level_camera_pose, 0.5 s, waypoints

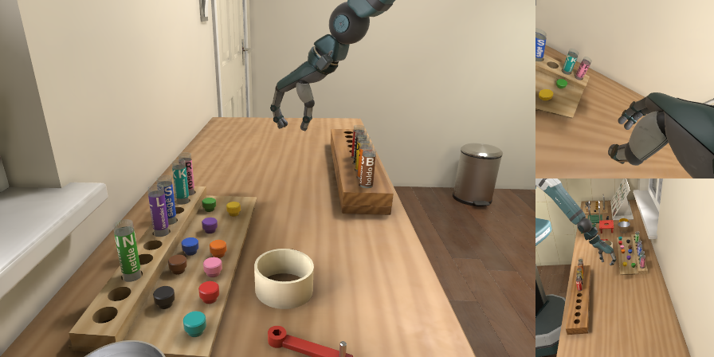R 53 232 865, 1 100 0, -83 0 55, 38, tips 15 20 124, 24 73 125, 7 74 125. Base. Camera 394, -1 39 92, 100 1 0
R513558466501600500417500555038t500500500i500500500m500500500 B500500500

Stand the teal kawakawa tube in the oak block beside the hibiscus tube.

R469559444500600500406500533038i500501500
